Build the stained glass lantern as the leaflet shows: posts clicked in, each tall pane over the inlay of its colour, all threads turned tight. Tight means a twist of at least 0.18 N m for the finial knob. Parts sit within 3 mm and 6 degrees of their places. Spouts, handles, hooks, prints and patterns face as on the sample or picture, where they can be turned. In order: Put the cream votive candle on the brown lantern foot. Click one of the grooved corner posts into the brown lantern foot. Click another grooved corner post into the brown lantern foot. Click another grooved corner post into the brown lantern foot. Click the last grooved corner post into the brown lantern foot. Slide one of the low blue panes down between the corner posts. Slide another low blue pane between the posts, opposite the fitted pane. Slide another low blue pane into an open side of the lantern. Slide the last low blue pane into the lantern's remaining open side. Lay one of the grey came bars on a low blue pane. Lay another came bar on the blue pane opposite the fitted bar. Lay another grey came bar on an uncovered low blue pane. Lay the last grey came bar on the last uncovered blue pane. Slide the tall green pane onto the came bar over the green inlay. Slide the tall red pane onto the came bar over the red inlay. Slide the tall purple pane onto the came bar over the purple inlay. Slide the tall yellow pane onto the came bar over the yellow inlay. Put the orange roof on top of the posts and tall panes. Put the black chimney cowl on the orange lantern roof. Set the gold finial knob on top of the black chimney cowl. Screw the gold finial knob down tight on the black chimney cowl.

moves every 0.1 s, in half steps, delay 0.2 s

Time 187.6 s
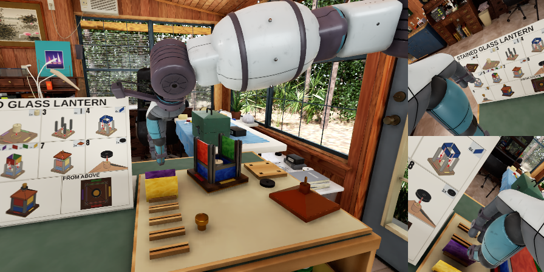C515 R470549383497600506473493596014t521541653i533575654m509575654e593474348 L409491314500600499557499418119t522514652i530370654m506370654e378490201

hold
hold
R500512500499498498500e500512504
R500524500
R500532500
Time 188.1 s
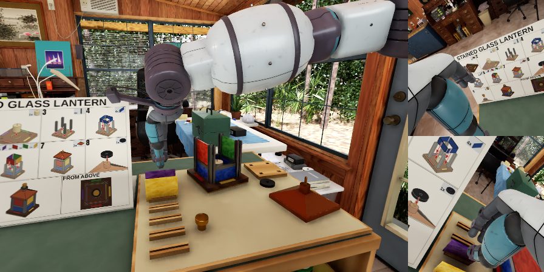C515 R470550383498600507479493597014t521541653i533575654m509575654e591474348 L409491314500600499557499418119t522514652i530370654m506370654e378490201

R500530500m500499500
R500526500t500504500i500497500m500496500
R500520500
Ri500496500m500496500
R500504500t500503500i500496500m500495500
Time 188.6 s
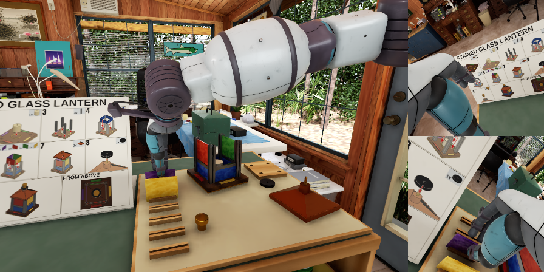C515 R470557383499600506478493597013t521541653i534575654m509574654e590477349 L409491314500600499557499418119t522514652i530370654m506370654e378490201

Rt500503500i500496500
Ri500496500m500495500
Rt500503500i500496500m500496500
Rt500498500i500496500m500501500
R500496500t500505498i499499499m499498498
